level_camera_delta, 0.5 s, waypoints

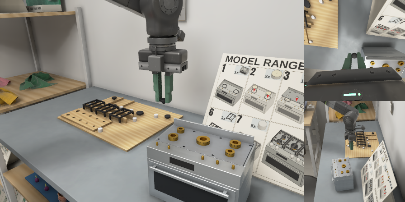R 21 211 573, 0 100 1, 88 1 -47, 16. Base. Camera 393, -1 36 93, 100 4 0

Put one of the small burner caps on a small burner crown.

R534514412499510499490 B500500500
